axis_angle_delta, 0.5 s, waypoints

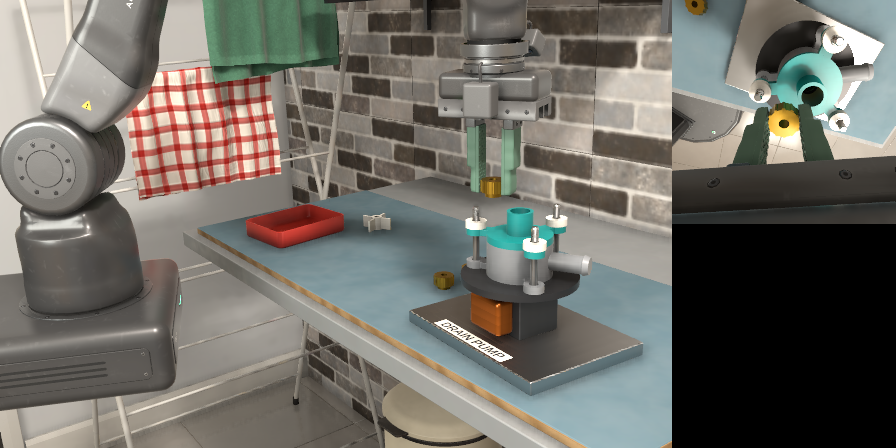R 546 -174 198, 0 0 -100, 72 -69 0, 25. Camera 257 -953 408, 13 95 -29, 99 -16 -6

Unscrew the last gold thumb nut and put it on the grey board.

position: -3.4 9.3 -4.4; rotation: 0.00 -0.01 -1.00 20.2; gripper: 0.0
